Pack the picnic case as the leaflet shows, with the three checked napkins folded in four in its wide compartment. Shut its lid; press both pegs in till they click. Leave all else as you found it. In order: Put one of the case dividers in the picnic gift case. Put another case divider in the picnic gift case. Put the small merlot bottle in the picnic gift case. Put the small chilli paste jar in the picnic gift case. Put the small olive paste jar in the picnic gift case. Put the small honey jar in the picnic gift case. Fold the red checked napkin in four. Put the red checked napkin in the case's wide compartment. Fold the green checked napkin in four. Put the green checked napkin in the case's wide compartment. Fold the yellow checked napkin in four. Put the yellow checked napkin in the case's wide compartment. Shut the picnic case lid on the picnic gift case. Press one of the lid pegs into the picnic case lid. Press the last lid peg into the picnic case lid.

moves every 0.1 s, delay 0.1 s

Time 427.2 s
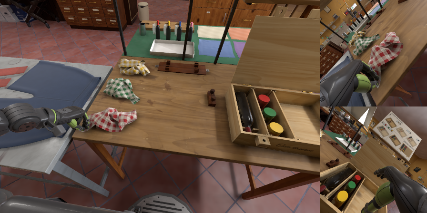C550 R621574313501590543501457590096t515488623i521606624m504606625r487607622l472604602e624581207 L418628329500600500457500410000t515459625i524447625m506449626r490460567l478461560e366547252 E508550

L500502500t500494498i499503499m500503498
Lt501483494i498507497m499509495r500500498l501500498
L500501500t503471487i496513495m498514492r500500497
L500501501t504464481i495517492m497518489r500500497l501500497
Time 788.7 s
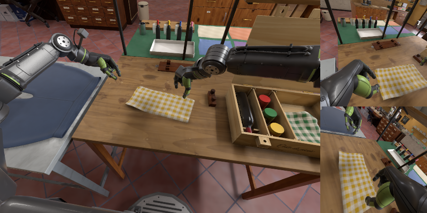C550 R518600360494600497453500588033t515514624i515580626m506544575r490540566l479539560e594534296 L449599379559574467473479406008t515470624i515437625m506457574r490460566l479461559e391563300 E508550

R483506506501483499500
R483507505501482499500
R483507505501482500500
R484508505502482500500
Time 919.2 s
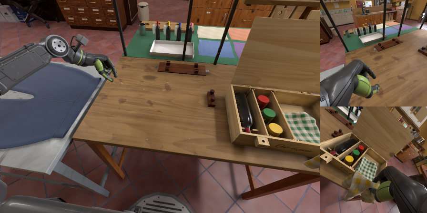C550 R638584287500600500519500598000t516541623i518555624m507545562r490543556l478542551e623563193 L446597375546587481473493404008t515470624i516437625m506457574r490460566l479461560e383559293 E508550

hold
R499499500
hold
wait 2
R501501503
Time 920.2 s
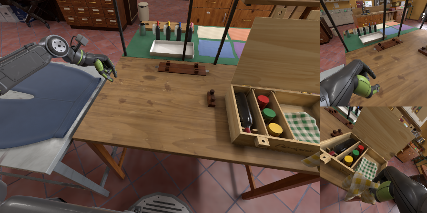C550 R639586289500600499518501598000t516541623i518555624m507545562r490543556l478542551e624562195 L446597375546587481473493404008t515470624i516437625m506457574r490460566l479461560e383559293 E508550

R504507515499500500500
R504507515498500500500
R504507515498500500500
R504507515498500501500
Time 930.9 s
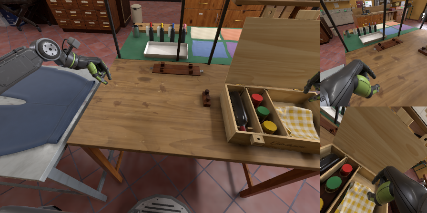C549 R631588349501600507512493599013t515527625i516567625m506543574r490540566l478539559e632547246 L436597371547587484480493402008t515470624i516437625m506457574r490460566l479461560e379559284 E504549

E386472
E385472
E401476
E433484
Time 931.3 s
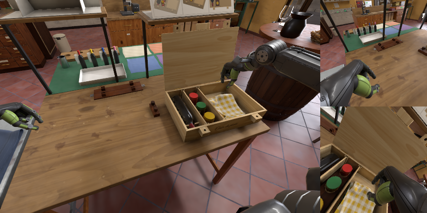C543 R564590395497600507466493594013t515527625i516567625m506543574r490540566l478539559e612549303 L380599326549587507526493404008t515470624i516437625m506457574r490460566l479461560e368561223 E477542

R500498499
hold
hold
hold
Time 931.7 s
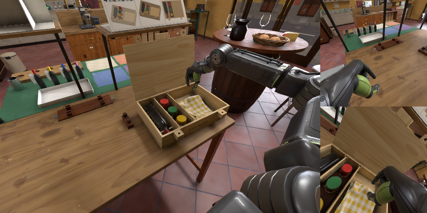C540 R535591404496600506450493586013t515527625i516567625m506543574r490540566l478539559e598550321 L366600304548587516542493410008t515470624i516437625m506457574r490460566l479461560e371562200 E467540

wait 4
R499499498 B500499500
R498499498 B500498500
R498499498 B499497500
R497499498 B499496500
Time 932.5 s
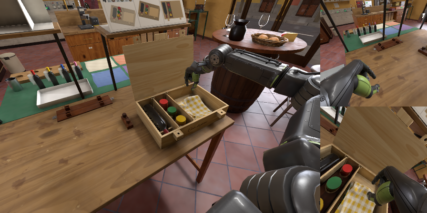C540 R534591403496600506450493586013t515527625i516567625m506543574r490540566l478539559e597550321 L366600303548587516542493410008t515470624i516437625m506457574r490460566l479461560e372562200 E467540

R496499497 B499496500
R496499497 B499495500
R494499497 B499494500
R493498497 B499493500
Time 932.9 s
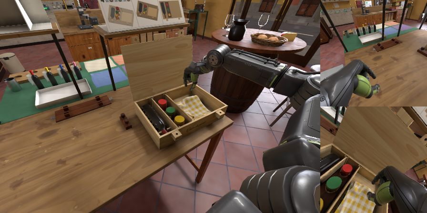C540 R533591403496600506450493586013t515527625i516567625m506543574r490540566l478539559e597550322 L366600303547587516542493410008t515470624i516437625m506457574r490460566l479461560e372562200 E467540

R493499496 B499492500
R493499496 B498492500
R492499496 B498491499
R491498495 B498490499
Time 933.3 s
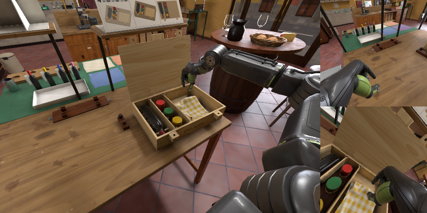C540 R529591401496600506450493586013t515527625i516567625m506543574r490540566l478539559e596549322 L366600303548587516542493410008t515470624i516437625m506457574r490460566l479461560e372562200 E467540

R490499495 B498489500
R489500495 B498489500
R489499495 B498488500
R489498494 B498488500
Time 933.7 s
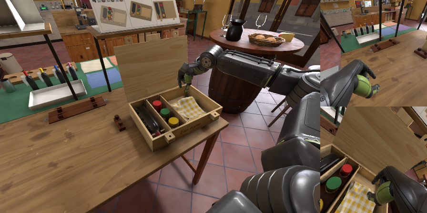C540 R525591400496600506450493586013t515527625i516567625m506543574r490540566l478539559e595549324 L366600303547587516542493410008t515470624i516437625m506457574r490460566l479461560e372562200 E467540

R488499494 B497487500
R488499494 B497487499
R487499494 B497486499
R486499494 B497485500
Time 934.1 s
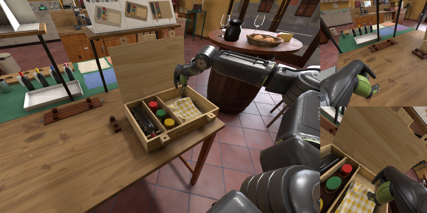C540 R520591397496600506450493586013t515527625i516567625m506543574r490540566l478539559e593548325 L366600303548587516542493410008t515470624i516437625m506457574r490460566l479461560e372562200 E467540

R486499494 B497485500
R486498493e493494505 B498485500
R486498493 B497485499
R484498493500499500500 B497484499
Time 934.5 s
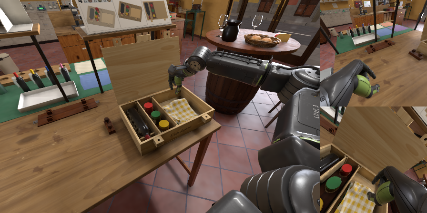C540 R513591395496600506450493586013t515527625i516567625m506543574r490540566l478539559e590547327 L366600303547587516542493410008t515470624i516437625m506457574r490460566l479461560e371562200 E467540

R485500493 B497484500
R485499493 B497483500
R485499493 B497483500
R485499493 B497483499
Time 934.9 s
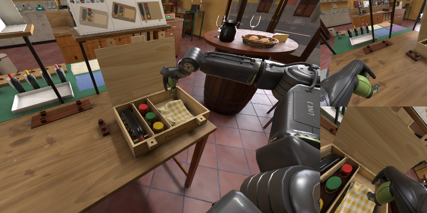C540 R506591392497600506449493586013t515527625i516567625m506543574r490540566l478539559e587546329 L366601303548587516542493410008t515470624i516437625m506457574r490460566l479461560e372562200 E467540

R484499493 B497483499
R484498493 B496483500
R484498492 B496483500
R484499492 B497483500
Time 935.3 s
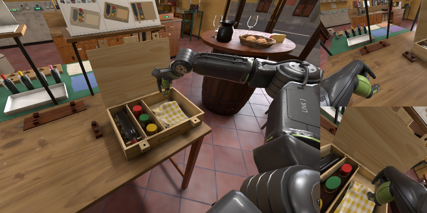C540 R499591389497600506449493586013t515527625i516567625m506543574r490540566l478539559e583545332 L366601303548587516542493410008t515470624i516437625m506457574r490460566l479461560e372562200 E467540

R484499493 B497483499
R485500494 B497484499
R485499493e489494505 B497484499
R485498492 B497484500
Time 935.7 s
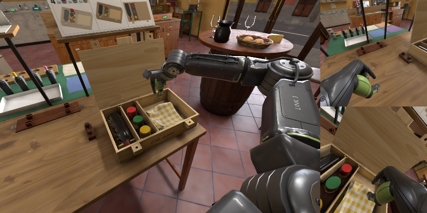C540 R492591387497600505449494586013t515527625i516567625m506543574r490540566l478539559e578544334 L366600303547587516542493410008t515470624i516437625m506457574r490460566l479461560e372562200 E467540

R485498493 B497483500
R485499493 B497484500
R486499494 B497484500
R486499494 B497485500
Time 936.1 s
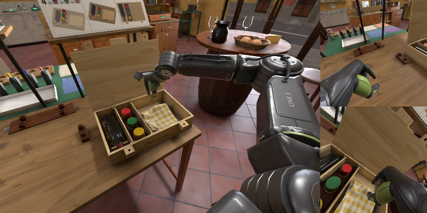C540 R485591384497600506449493586013t515527625i516567625m506543574r490540566l478539559e574543336 L366601303548587516542493410008t515470624i516437625m506457574r490460566l479461560e372562200 E467540

R487499494 B497485499
R487499494 B497486499
R488499494 B497487500
R488499494 B497487500
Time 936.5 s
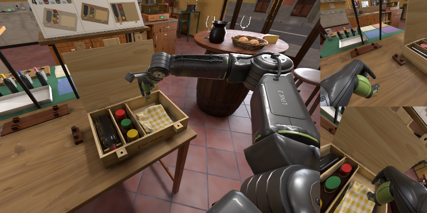C540 R479591381497600506449494586013t515527625i516567625m506543574r490540566l478539559e569542338 L366601303548587516542493410008t515470624i516437625m506457574r490460566l479461560e372562200 E467540

R489499494 B498487500
R489499494 B498487500
R490499496 B498489500
R490499496e490495502 B498490499
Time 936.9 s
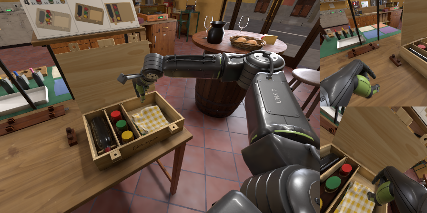C540 R474592379497600505449494586013t515527625i516567625m506543574r490540566l478539559e564542340 L366601303548587516542493410008t515470624i516437625m506457574r490460566l479461560e372562200 E467540

R491498495 B498490499
R491498495 B498490500
R492499496 B498491500
R494499496 B498492500
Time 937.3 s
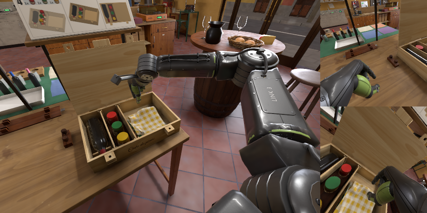C540 R470591377497600506449494586013t515527625i516567625m506543574r490540566l478539559e561540340 L366601303548587516542493410008t515470624i516437625m506457574r490460566l479461560e372562200 E467540

R494499496 B499493500
R494499497 B499493500
R495499498 B499494500
R497499498 B499495500
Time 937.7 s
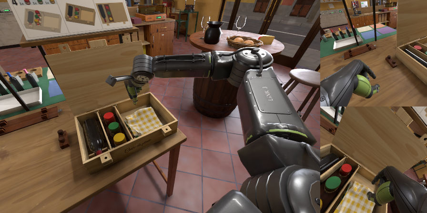C540 R466591376497600505449494586013t515527625i516567625m506543574r490540566l478539559e558540341 L366601303548587516542493410008t515470624i516437625m506457574r490460566l479461560e372562200 E467540

R498499497 B499496500
R498499498 B499497500
R499499498 B500498500
R499499499
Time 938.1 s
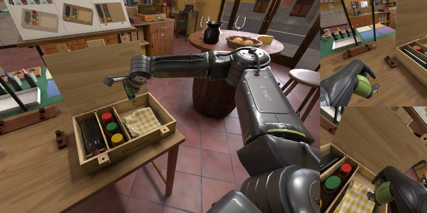C540 R465592375497600505449494586013t515527625i516567625m506543574r490540566l478539559e556540341 L366601303548587516542493410008t515470624i516437625m506457574r490460566l479461560e372562200 E467540

hold
hold
hold
hold
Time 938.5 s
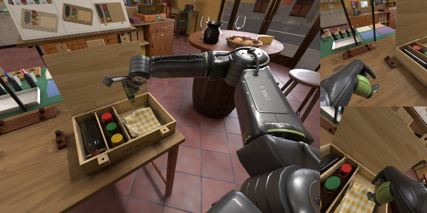C540 R465592375497600505449494586013t515527625i516567625m506543574r490540566l478539559e556540341 L366601303548587516542493410008t515470624i516437625m506457574r490460566l479461560e372562200 E467540

hold
E501500
E517501
E545503
E575505
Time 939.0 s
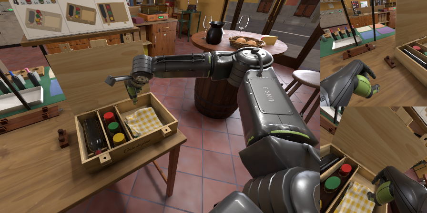C541 R470592376497600506452494588013t515527625i516567625m506543574r490540566l478539559e560540339 L368601308548587514539493408008t515470624i516437625m506457574r490460566l479461560e371562204 E469540

E592507
E587506
E561505
hold
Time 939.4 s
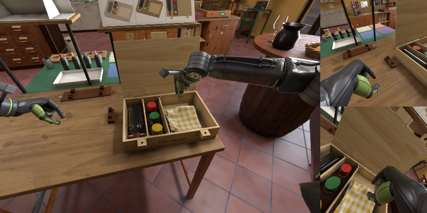C542 R523591377499600506486494599013t515527625i516567625m506543574r490540566l478539559e594539311 L404600349550587496504493400008t515470624i516437625m506457574r490460566l479461560e370561251 E490542

hold
hold
hold
hold
hold
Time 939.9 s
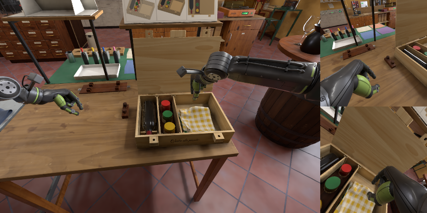C542 R534591375500600506494494600013t515527625i516567625m506543574r490540566l478539559e600539304 L413600356550587492497493400008t515470624i516437625m506457574r490460566l479461560e372561261 E494542

R502494499500499502500t500498500i500503500 L503495503500498498500t500504500i500496500
R503488500499499504500 L507491507500496496500t500507500i500493500
R504483501498498506500t500498500 L510487511501495494500
R504480502498498508500i499501500 L512484514501493492500i499496500
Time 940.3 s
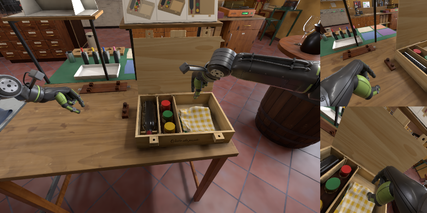C542 R535588376496600505493495600016t515525625i516569625m506543574r490540566l478539559e601539303 L415598359553584494500493400015t515474624i516432625m506457574r490460566l479461560e372561262 E494542

R505477503498498509500 L514482517501492490500
R506475504498497509500 L515481519501491489500
R505474505498496510500 L516481519500491489500
R505474505497497511500 L516482519500491489500
